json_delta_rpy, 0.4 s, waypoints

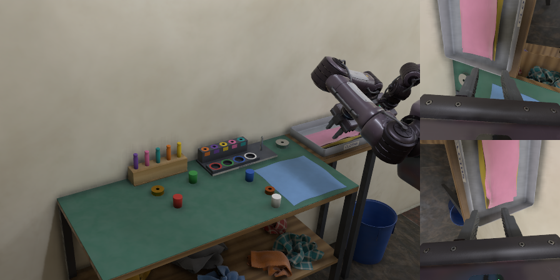R 564 -220 112, 50 3 -86, 86 4 51, 39. L 554 -9 112, 50 3 -87, -87 -4 -50, 38. Base. Camera -758 1285 1038, 76 -43 -49, -47 -88 4

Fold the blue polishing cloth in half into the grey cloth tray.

{"right": {"position": {"x": -28.9, "y": 97.6, "z": 3.4}, "rotation": {"roll": -0.6, "pitch": 10.8, "yaw": -0.5}, "grip": 0.40}, "left": {"position": {"x": -28.8, "y": 97.5, "z": 3.9}, "rotation": {"roll": -0.9, "pitch": 10.7, "yaw": -0.6}, "grip": 0.37}, "base": {"forward": 0.0, "left": 0.1, "turn_left": 0.0}}
